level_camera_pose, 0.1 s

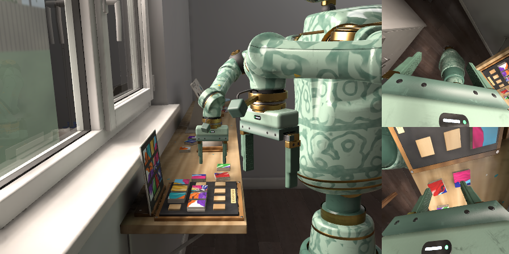R 59 402 1391, -2 100 0, -100 -2 7, 70. L 134 240 735, 0 100 0, -50 0 87, 110. Base. Camera 480, -1 20 98, 100 4 0
R515601598498600500400498507070 L534560434500600500450500587110 B500500500

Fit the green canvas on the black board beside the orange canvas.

R520601612499600501400499507070
